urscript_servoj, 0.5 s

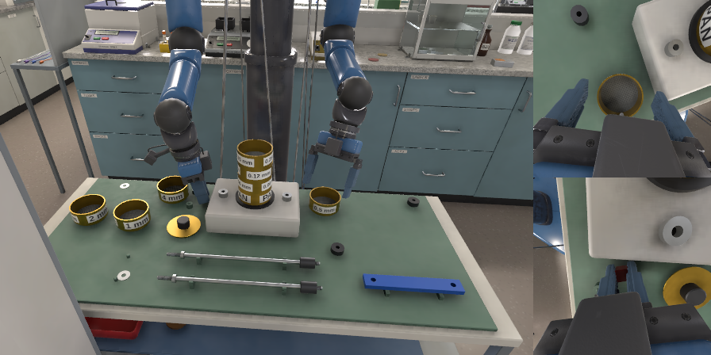R joints -11 -2 85 12 -84 -98, 391 -108 28, -6 20 -98, 95 30 0, 17. L joints 6 -22 109 14 -65 -36, 374 196 80, 38 -19 -91, -44 -90 0, 94. Torso joints 845. Base. Camera 1058 124 547, -83 -9 -56, -12 99 2
servoj([-0.1924, -0.0435, 1.4839, 0.2084, -1.4667, -1.7041]) # right
rq_move(209) # right
servoj([0.1033, -0.3927, 1.8994, 0.2490, -1.1428, -0.6267]) # left
rq_move(1) # left
set_torso([0.845])
set_base([0.000, 0.000, 0.0000])

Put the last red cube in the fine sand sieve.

servoj([-0.2827, -0.0855, 1.8663, 0.1179, -1.7058, -0.9927]) # right
rq_move(231) # right
servoj([0.1040, -0.3914, 1.8982, 0.2493, -1.1434, -0.6273]) # left
rq_move(0) # left
